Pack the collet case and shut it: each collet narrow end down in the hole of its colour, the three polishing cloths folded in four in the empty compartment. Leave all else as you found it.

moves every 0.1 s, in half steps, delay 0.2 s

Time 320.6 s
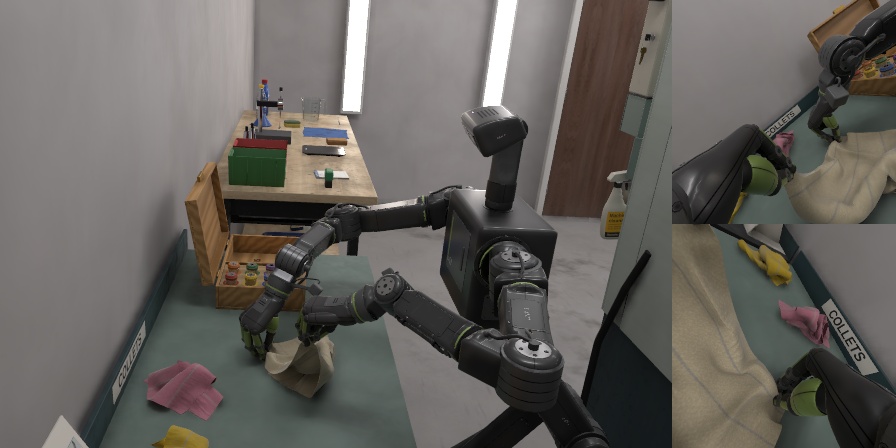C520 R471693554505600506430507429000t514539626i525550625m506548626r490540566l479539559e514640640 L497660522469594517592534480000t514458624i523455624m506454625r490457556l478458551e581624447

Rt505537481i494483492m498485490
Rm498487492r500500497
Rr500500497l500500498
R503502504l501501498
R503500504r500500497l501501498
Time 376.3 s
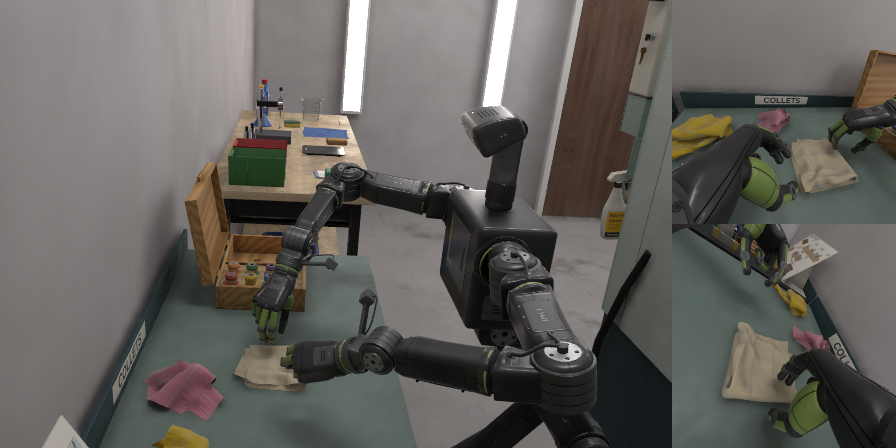C520 R477684561497600496459495409040t515519624i524574625m506575625r490541566l478539559e514615654 L497668512489570570599505511032t515477624i524429625m506430625r490459566l479460559e593623446

hold
hold
Re499516502
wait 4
R504502500
R505508498500502500500
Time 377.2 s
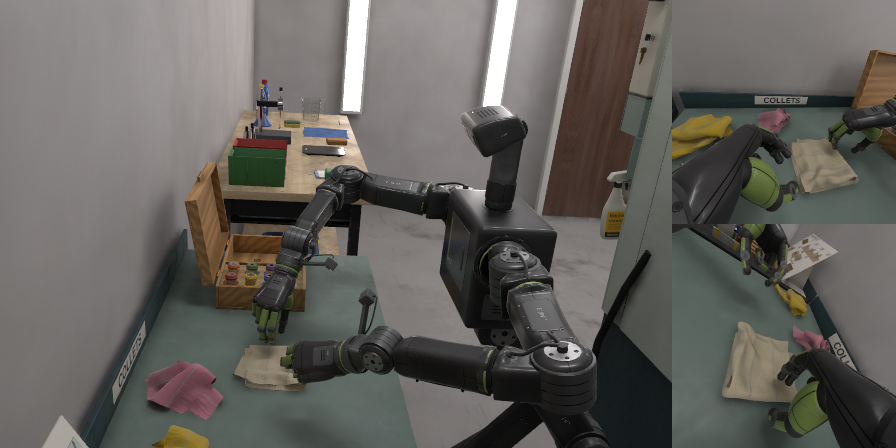C520 R477684561497600496459495409040t515519624i524574625m506575625r490541566l478539559e514617655 L497668512489570570599505511032t515477624i524429625m506430625r490459566l479460559e593623446

R506514497500504500500
R506514497500506500500
R505514498498506499500
R505516498498506499500
R504516500
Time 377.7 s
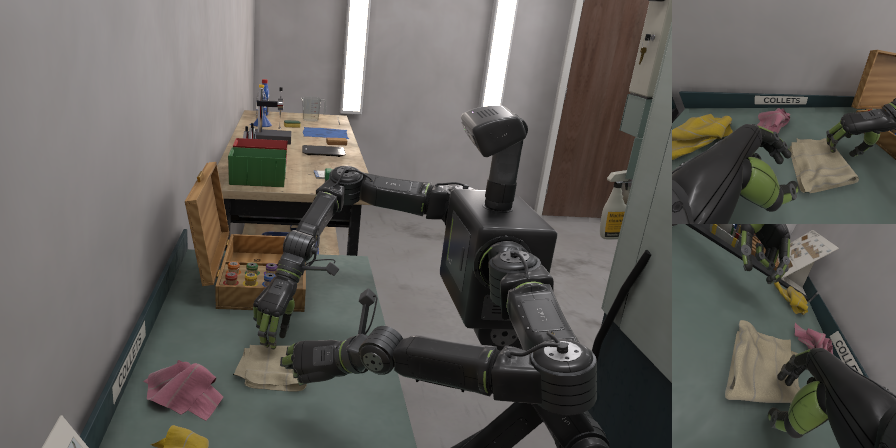C520 R478687560497600496456495410040t515519624i524574625m506575625r490541566l478539559e514618654 L497668512489570570599505511032t515477624i524429625m506430625r490459566l479460559e593623446

R504514500
R502510501
R502508501
R501506503
R501506503
